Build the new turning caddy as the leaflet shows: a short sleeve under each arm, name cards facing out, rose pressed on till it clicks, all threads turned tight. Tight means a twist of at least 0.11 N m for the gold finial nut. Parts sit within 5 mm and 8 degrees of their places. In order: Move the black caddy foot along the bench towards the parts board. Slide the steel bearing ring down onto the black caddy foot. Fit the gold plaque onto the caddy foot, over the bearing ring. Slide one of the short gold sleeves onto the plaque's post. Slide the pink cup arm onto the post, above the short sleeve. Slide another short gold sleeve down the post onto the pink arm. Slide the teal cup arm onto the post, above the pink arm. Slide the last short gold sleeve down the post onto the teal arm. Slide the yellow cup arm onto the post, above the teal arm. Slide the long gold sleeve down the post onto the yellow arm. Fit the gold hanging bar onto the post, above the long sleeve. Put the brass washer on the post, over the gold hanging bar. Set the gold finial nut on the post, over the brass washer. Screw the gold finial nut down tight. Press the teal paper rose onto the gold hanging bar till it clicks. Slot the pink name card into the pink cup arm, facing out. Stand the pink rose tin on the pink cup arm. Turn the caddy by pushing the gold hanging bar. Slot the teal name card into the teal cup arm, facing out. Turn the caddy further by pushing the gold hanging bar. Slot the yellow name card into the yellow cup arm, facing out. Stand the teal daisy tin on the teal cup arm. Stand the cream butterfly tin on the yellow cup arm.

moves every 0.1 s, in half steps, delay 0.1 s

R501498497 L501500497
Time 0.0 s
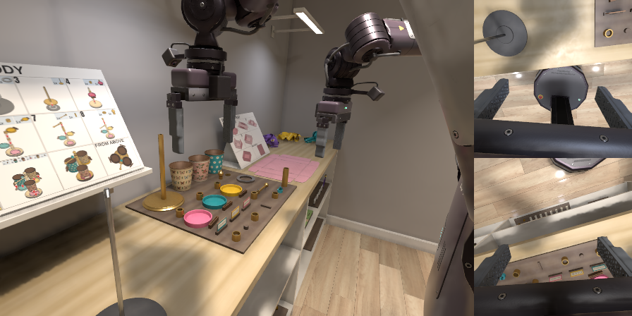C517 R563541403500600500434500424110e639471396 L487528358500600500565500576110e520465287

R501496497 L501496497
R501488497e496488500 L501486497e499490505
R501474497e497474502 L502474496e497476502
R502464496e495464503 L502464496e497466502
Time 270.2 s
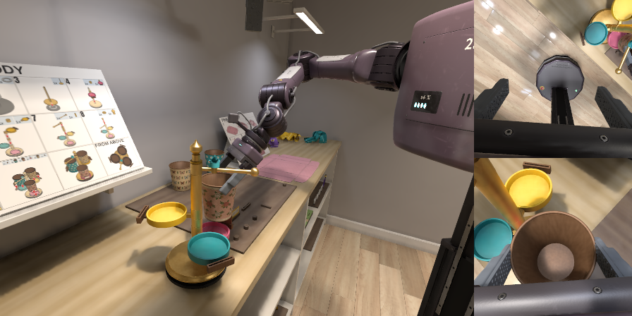C517 R490563396437574478468500595095e559483479 L507484321500600500489500599110e581420296

R503498501
hold
hold
hold
R499500491
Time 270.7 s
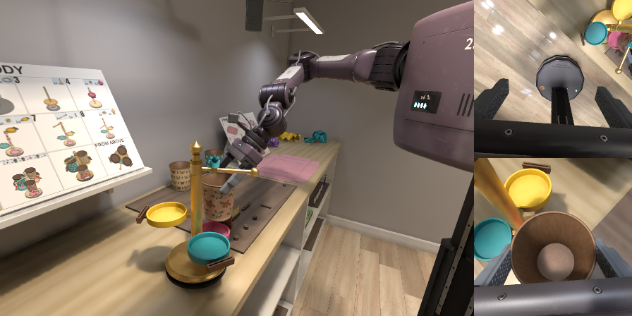C517 R490563396437574478468500595095e560483479 L507484321500600500489500599110e581420296

R493502481
R489510474
R488518472
R493528481
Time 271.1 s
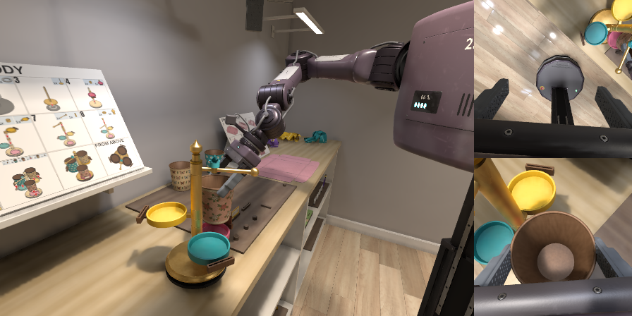C517 R488565393437574478468500595095e556483476 L507484321500600500489500599110e581420296

R500534493
R503530498
R504522500
R503516501
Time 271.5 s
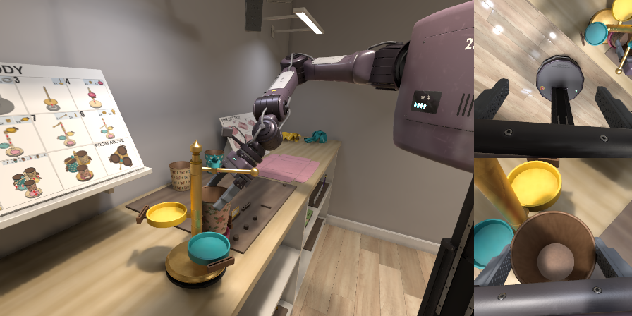C517 R487571391437575478468500595095e552486473 L507484321500600500489500599110e581420296

R503512498
R502506496
hold
hold
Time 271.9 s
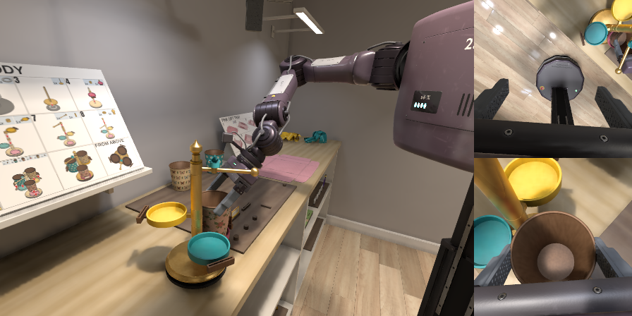C517 R487575391437574478468500595095e552487472 L507484321500600500489500599110e581420296

R502500499500500500515
hold
hold
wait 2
R503498498
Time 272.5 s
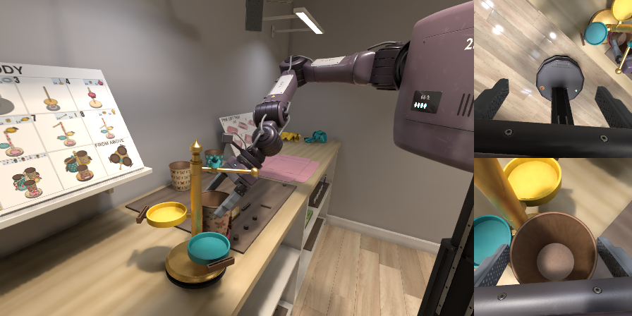C517 R487575391437574478468500595110e552487472 L507484321500600500489500599110e581420296

R504496500
R511492503
R521486504
R540474509
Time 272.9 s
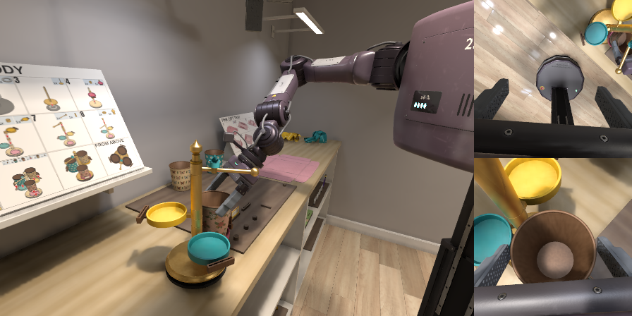C517 R489574391437574478468500595110e553487473 L507484321500600500489500599110e581420296

R556464513501498497500
R576458507502496492500e531480521
R590452499505494488500e518474515
R588448488507492484500e497470499
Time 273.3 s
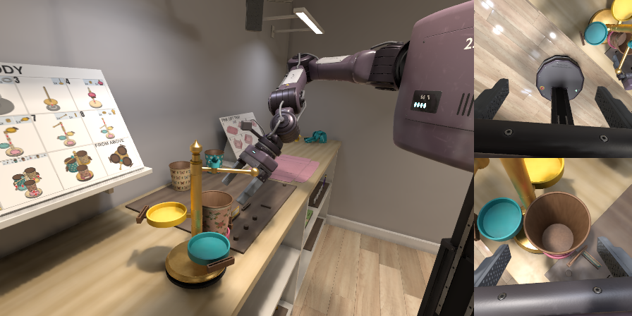C517 R502566393440577477465501594110e560485479 L507483321500600500489500599110e581420296

R575446482509490481500e481464483
R547450477509492481500e466458469
R518450471509492481500
R486450460509492481500
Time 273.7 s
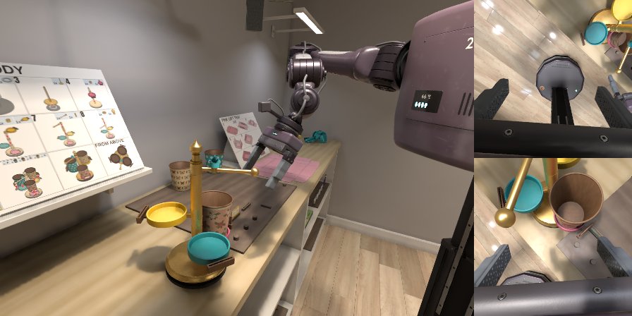C517 R516555390452585478459500591110e558477477 L507484321500600500489500599110e581420296

R463448450509492481500
R458454448509492483500
R459462454506494487500
R472472468505496493500
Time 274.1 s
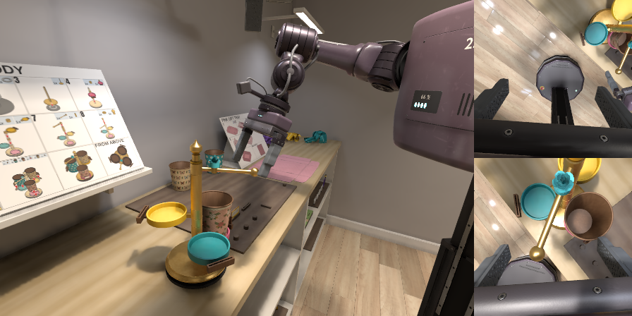C517 R507545380465592482454500589110e547468464 L507484321500600500489500599110e581420296

R484482481502498496500
R493492492
hold
hold
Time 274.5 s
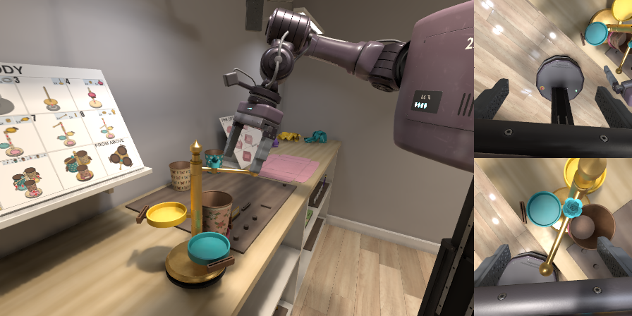C517 R504542376469593483453500588110e544465458 L507484321500600500489500599110e581420296

hold
hold
hold
R503508498500500500460
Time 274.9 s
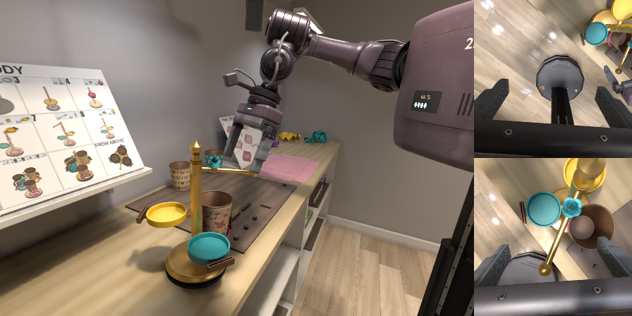C517 R504542376468593483453500588110e544465458 L507484321500600500489500599110e581420296

R503520501500500500460
R502530503500500500460
R501532509
R497520527500500500460
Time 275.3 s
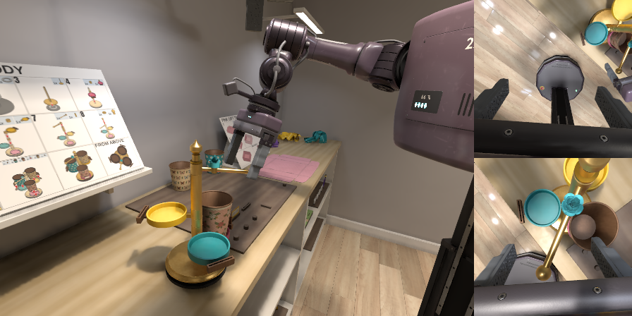C517 R504547377469593483453500588087e543467458 L507484321500600500489500599110e581420296

R492504546500500500460
R486498555500498500471e529502538
R479498554
R469498550
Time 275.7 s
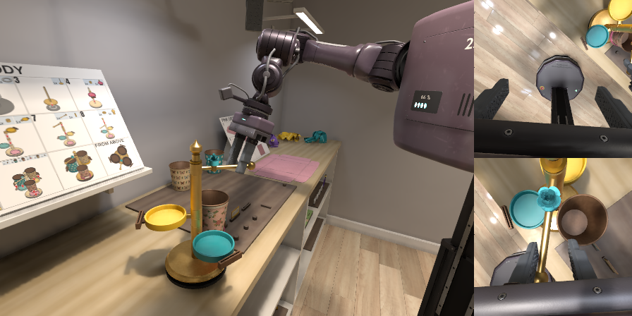C517 R501549387469593483452500588037e548469465 L507484321500600500489500599110e581420296

R464500545
R461500537
R465498527
R487498510501502502500
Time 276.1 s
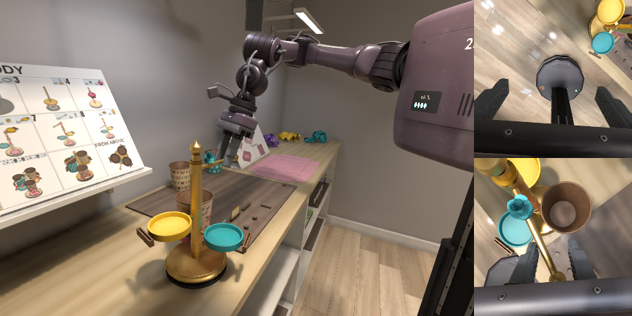C517 R492549397469594482452501588037e552471470 L507484321500600500489500599110e581420296

R510498494
R521496488
R521492488
R510478494
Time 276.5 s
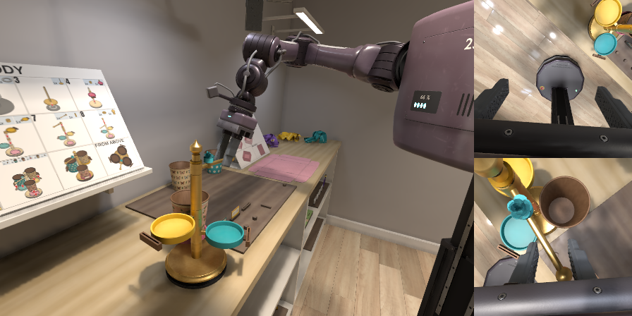C517 R493549396468593483453500588037e552471471 L507484321500600500489500599110e581420296

R497464502
R495464503
R500470500
R502482499
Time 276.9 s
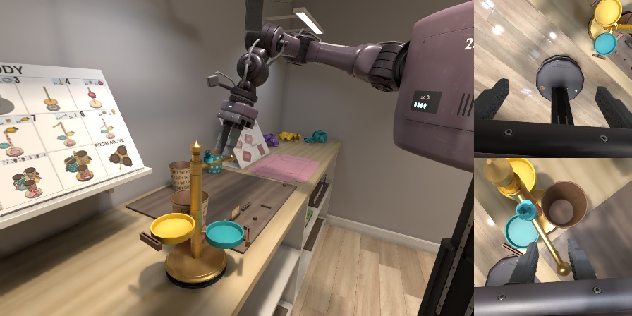C517 R493542396468593483453500588037e553469471 L507484321500600500489500599110e581420296

R503494498
hold
hold
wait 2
R510490501
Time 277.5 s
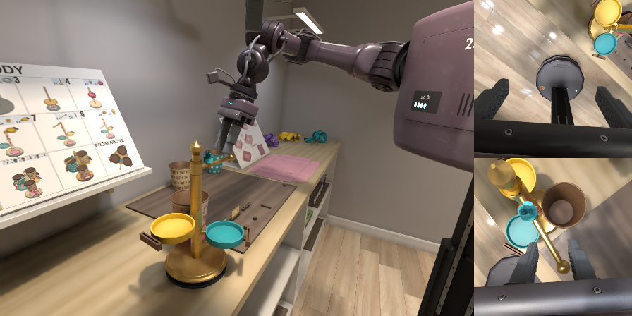C517 R493541396468593483453500588037e553469471 L507484321500600500489500599110e581420296

R518480508
R532466516500498500500
R544458523e534488526
R546468531498494501500
